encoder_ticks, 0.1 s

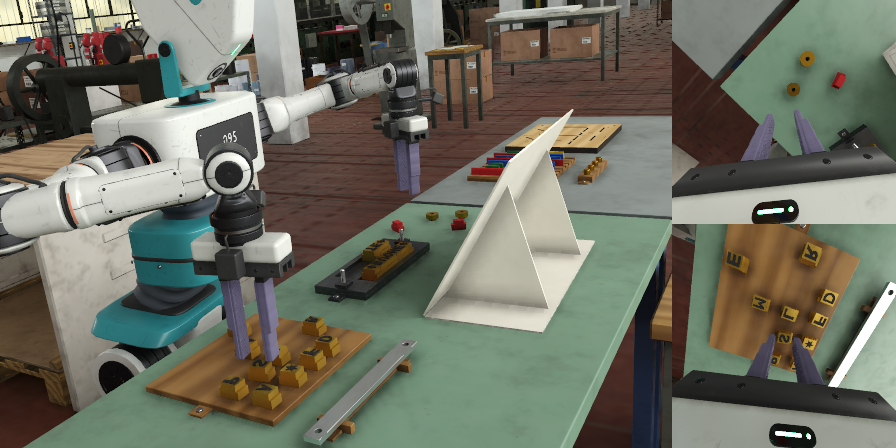R joints 108 77 -100 108 -84 95 -62, 403 -399 47, 0 0 -100, 100 6 0, 33. L joints 105 74 -91 116 99 -100 -89, 381 354 73, 0 1 -100, 76 -66 -1, 38. Torso joints 286. Camera 908 -1158 496, -41 86 -30, 91 40 -10
3277,2920,905,3279,1094,3132,1343,33,3239,2896,1010,3362,3176,906,1033,38,286

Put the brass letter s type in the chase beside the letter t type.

3265,2922,900,3282,1086,3117,1343,33,3239,2895,1010,3362,3176,906,1034,38,287
